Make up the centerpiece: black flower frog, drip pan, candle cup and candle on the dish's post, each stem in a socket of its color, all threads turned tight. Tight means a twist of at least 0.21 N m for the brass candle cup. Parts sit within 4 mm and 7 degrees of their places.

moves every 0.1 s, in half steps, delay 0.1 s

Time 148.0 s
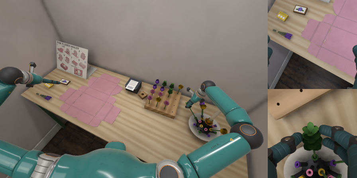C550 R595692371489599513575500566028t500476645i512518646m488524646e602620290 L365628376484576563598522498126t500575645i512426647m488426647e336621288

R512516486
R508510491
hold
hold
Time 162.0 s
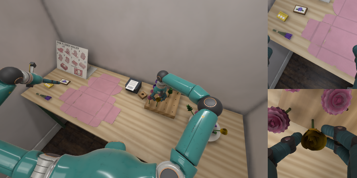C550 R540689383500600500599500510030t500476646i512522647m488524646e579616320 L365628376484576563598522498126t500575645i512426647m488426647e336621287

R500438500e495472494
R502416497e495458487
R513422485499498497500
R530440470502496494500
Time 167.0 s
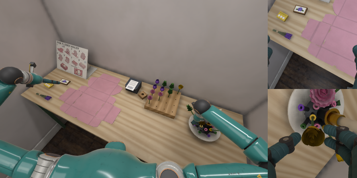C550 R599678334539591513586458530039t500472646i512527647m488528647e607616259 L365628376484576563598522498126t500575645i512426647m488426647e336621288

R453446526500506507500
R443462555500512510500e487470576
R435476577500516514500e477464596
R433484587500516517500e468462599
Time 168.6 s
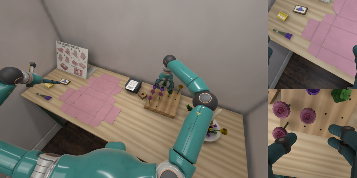C550 R548670395501600499599498486050t500466646i512533647m488533647e571611324 L365629376484576563597522498126t500575645i512426647m488426647e336621288

R501506503
R500502500
hold
hold
R502508501t500503500i500496500m500497500
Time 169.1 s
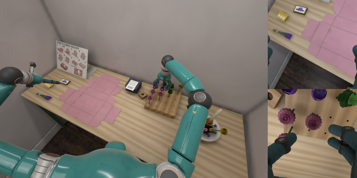C550 R547672397500600500599500484050t500466646i512533647m488533647e569613326 L365628376484576563598522498126t500575645i512426647m488426647e336621288

R502520501t500507499i500495499m500495499
R502530501502500501500t500503500i500497500m500497500
R501536503t500507498i500494499m500494499
R501540503t500499500i500500501m500500501
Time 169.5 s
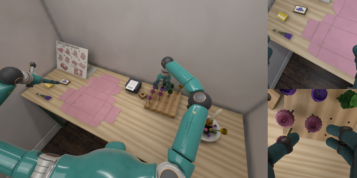C550 R547676398500600500599500484042t500471645i512529646m488529646e570615326 L365628376484576563598522498126t500575645i512426647m488426647e336621288

R501542503m500501500
R502542501
R500538500i500501500
R500532500
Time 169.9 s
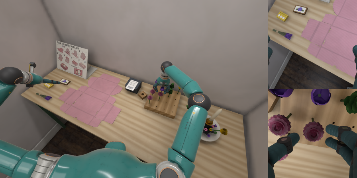C550 R547686398500600500599500484042t500470645i512529647m488529646e571620327 L365628376484576563598522498126t500575645i512426647m488426647e336621288

R500524500
R500512500
hold
hold
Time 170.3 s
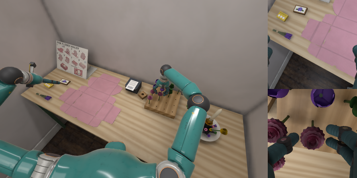C550 R547690398500600500599500484042t500470645i512529647m488529646e571621327 L365628376484576563598522498126t500575645i512426647m488426647e336621288

Rt500503500i500496500m500496500
Rt500504500i500495500m500495500
Ri500495500
Rt500501500i500495500m500495500
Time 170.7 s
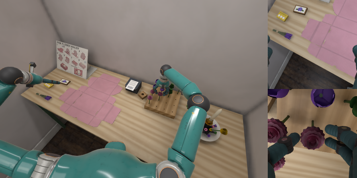C550 R547690398500600500599500484038t500472645i512527647m488527646e571621327 L365628376484576563598522498126t500575645i512426647m488426647e336621288

Rt500499500i500495500m500501500
Ri500495500m500501500
Ri500495500
Rt500502500i500499500m500497500
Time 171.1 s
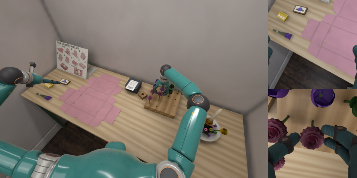C550 R547690398500600500599500484036t500471645i512521647m488527647e571621327 L365628376484576563598522498126t500575645i512426647m488426647e336621288

R500498500t500504499i500499499m500496499
R500486500
R500468500i500498499e495480497
R500436500e492466494
R499414494t500503500e494460491
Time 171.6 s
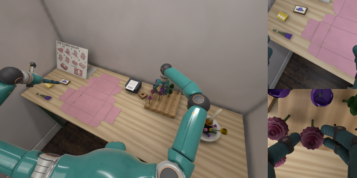C550 R547687398500600500599500484034t500472645i512521647m488525646e571619327 L365628376484576563598522498126t500575645i512426647m488426647e336621288

R504424473m500498500e515462479
R509446448e539464461
R515464415e563464437
R514474391
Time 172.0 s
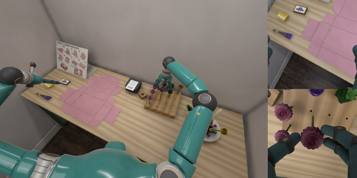C550 R548671393500600501599500484033t500473645i512521647m488525646e574611322 L365629376484576562598522498126t500575645i512426647m488426647e336621288

R515484379501504498500
R518490379502508497500
R521492381505514496500
R526494382509520497500
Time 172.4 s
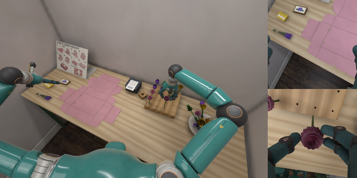C550 R552667368501600502598499481033t500473645i512521647m488525647e590606303 L365628376484576563598522498126t500575645i512426647m488426647e336621288

R532496383511526498500
R538498388512530496500
R545498395512532496500
R555498402515532496500
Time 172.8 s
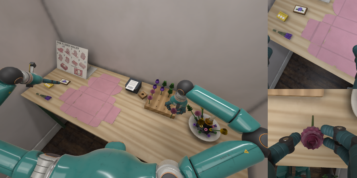C550 R558666344505599511593500464033t500473645i512521647m488525647e602609279 L365628376484576563598522498126t500575645i512426647m488426647e336621288

R568500411517532497500
R580502419518534498500e510562361
R588504432519534501500
R595506447518532502500
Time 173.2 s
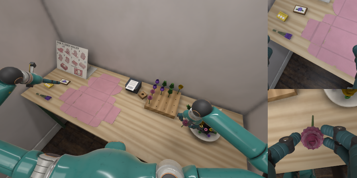C550 R573666325511597522582504442033t500473645i512521646m488524647e607619249 L365628376484576563598522498126t500575645i512426647m488426647e336621287

R607510462516530501500
R611510477516528501500e475548417
R606512491514524500500e480536448
R594516501512520501500e487520469
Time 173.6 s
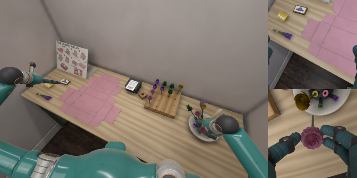C550 R595667316515594532567514427032t500473645i512521646m488524647e603631227 L365628376484576563598522498126t500575645i512426647m488426647e336621287

R561514506509514501500e493508485
R527512507
R508506503501502498500
hold
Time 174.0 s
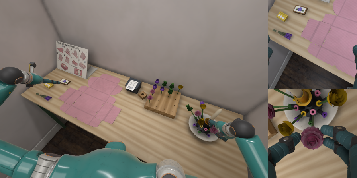C550 R609670317517592536559520422032t500473645i512521646m488524647e601634223 L365628376484576563598522498126t500575645i512426647m488426647e336621288

hold
R504506505
R508512510
R509518511
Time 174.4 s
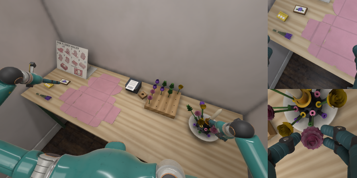C550 R610671317518591536559520421032t500473645i512521646m488524647e601634223 L365628376484576563598522498126t500575645i512426647m488426647e336621288

R509522511
R508520510501500498500
R504518508
R501510506
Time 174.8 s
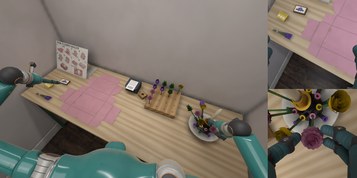C550 R612675320518591536559520421032t500473645i512521646m488524647e602633224 L365628376484576563598522498126t500575645i512426647m488426647e336621288

hold
R500500500
hold
Rt500503499i500497499m500497499
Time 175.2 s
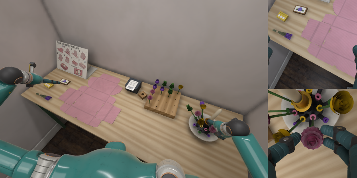C550 R612676320518591537559520422032t500473645i512521646m488524647e602632224 L365628376484576563598522498126t500575645i512426647m488426647e336621288

R501506503
R502512504i500498500
R504518508m500498500
R504520508
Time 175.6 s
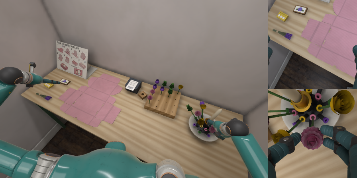C550 R612678321518591537559520422031t500474645i512520646m488524646e602632225 L365628376484576563598522498126t500575645i512426647m488426647e336621288

R504518508e504504508
R503514507
R502508504
hold
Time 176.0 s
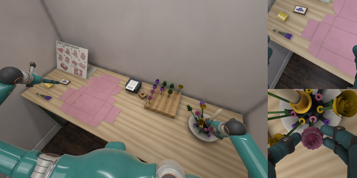C550 R613682323518591537559520421031t500474645i512520647m488524647e603632226 L365628376484576563598522498126t500575645i512426647m488426647e336620287

hold
hold
hold
hold
